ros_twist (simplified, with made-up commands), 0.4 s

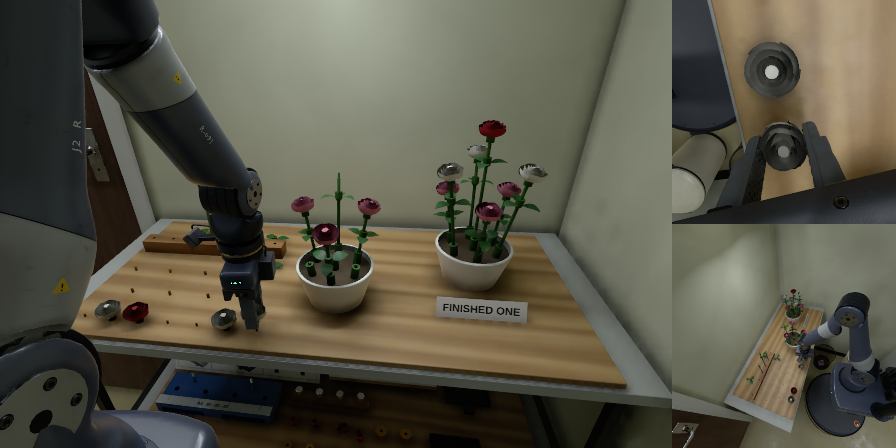R 369 -103 53, 0 0 -100, 100 0 0, 34. Base. Camera -108 -255 477, 88 1 -48, -1 -100 -4

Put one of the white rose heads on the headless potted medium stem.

twist: {linear: {x: 0.042, y: -0.038, z: 0.216}, angular: {x: 0.02, y: 0.10, z: 0.25}}
gripper: {position: 0.032}
cmd_vel: {linear: {x: 0.000, y: 0.000}, angular: {z: 0.000}}
